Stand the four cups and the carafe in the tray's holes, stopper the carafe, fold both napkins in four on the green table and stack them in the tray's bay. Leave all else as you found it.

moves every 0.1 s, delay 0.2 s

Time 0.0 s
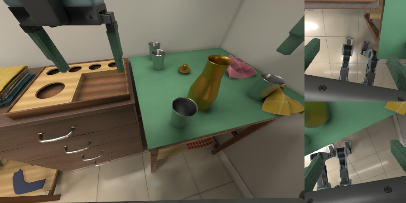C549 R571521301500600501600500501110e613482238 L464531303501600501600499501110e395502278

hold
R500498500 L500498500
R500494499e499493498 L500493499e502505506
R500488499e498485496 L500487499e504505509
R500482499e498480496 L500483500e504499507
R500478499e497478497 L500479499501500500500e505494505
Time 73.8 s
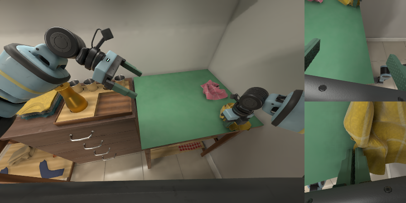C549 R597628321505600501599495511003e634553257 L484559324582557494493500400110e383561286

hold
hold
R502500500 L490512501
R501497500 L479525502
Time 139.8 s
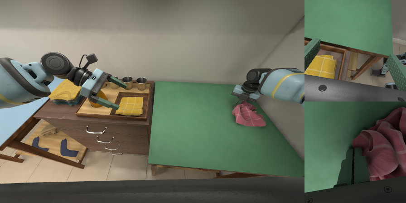C549 R627626355504600496578494438001e615551283 L463579326582558494493500400110e367554272

R487475497 L486517502
R484470496 L493509501
R480466496
R476461495500499500500
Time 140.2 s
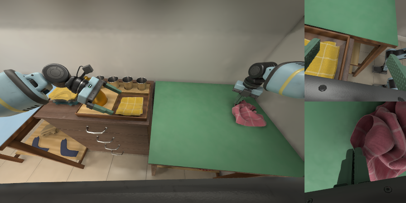C549 R622615353504600496578494438001e619545280 L456587327582557494493500400110e365557268

R472457494500498500500e505477492
R469455493500497501500
R466456492499495501500
R465458491499493500500
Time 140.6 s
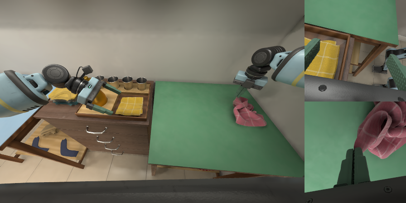C549 R610597351504600497580495440001e621536277 L456587327582558494493500400110e365557268

R463459491500490501500
R461461491499487501500e493482503
R459464491499484501500e490481506
R457467491499481501500 Le499497499
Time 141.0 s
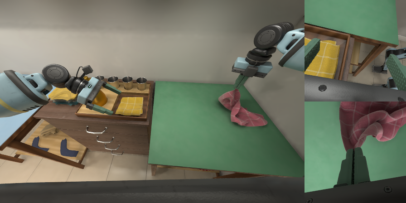C549 R593579347504600497588495453001e620529277 L456587327582558494493500400110e365557268

R456469490499479501500
R456471489500476501500
R455474489500474501500
R453474490499472501500
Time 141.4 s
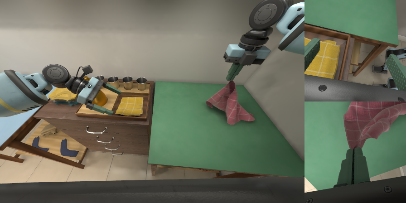C549 R574565342504600498598495483001e615523280 L456587327582558494493500400110e365556268

R452475489499471501500
R452477489499470502500e477486512
R452477489499469502500e474484512
R451477489500469501500e472486512
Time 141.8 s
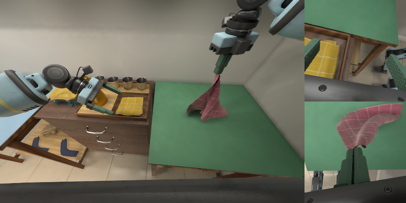C549 R553554337504600499596497527001e605517285 L456587327582558494493500400110e365556268

R451477489500469501500e470487512
R452477488499469501500e467488512
R452477489499469502500e466483508
R454479489499471502500e466480504
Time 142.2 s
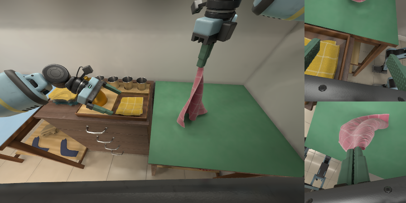C549 R532543332503600500573498568001e592511291 L456587327582558494493500400110e365556268

R457479490500473501500e466483503
R461482491500475501500e468490504
R466484492500477501500
R471486493500481501500
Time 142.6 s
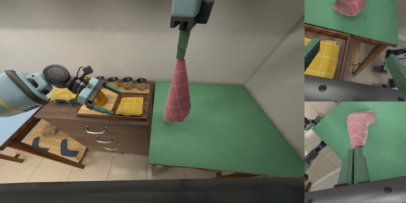C549 R513535328501600500538499592001e577504293 L456587327582558494493500400110e365556269

R475488494500485501500
R481491495500488501500
R486493497500490500500
R490495498500493500500
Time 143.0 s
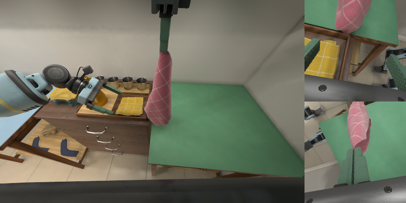C549 R502529325500600500514500599001e567502294 L456587327582558494493500400110e365556269

R494497499
R498499500500499500500
hold
hold
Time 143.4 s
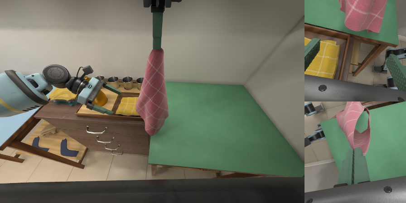C549 R499528324500600500508500600001e563502294 L456587327582558494493500400110e365556269

hold
B497502493
B491506479
B484511461
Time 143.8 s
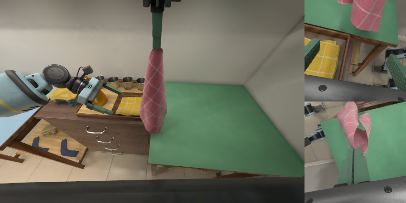C549 R499528324500600500508500600001e563502294 L456587327582558494493500400110e365556268

R499499497 B478515447
B474517440
B474517441
B478515449
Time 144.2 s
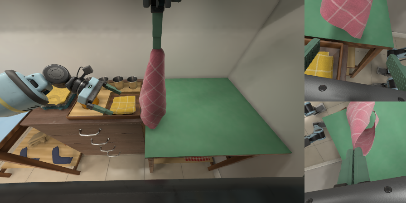C549 R499528324500600500508500600001e563502294 L456587327582558494493500400110e365556269

B485511462
B492506480
hold
hold
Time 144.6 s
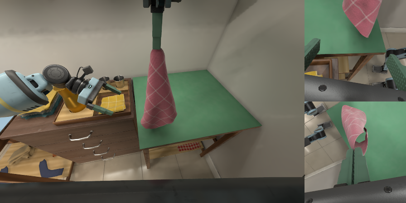C549 R499528324500600500508500600001e564502294 L456587327582558494493500400110e366556269

hold
hold
hold
hold
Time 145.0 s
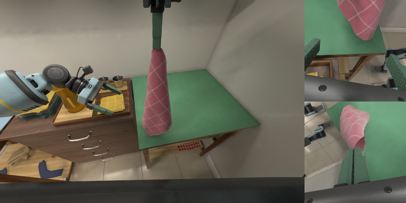C549 R499528324500600500508500600001e563502294 L456587327582558494493500400110e365556268

hold
hold
hold
hold
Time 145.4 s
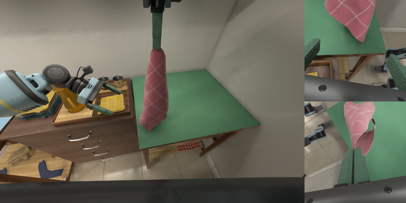C549 R499528324500600500508500600001e563502294 L456587327582558494493500400110e365556269

hold
hold
hold
hold
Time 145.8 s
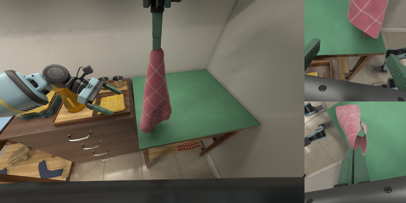C549 R499528324500600500508500600001e563502294 L456587327582558494493500400110e365556269

hold
hold
hold
hold
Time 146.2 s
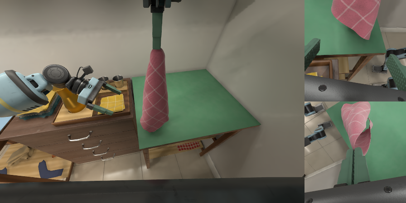C549 R499528324500600500508500600001e563502294 L456587327582558494493500400110e365556269

hold
hold
hold
hold
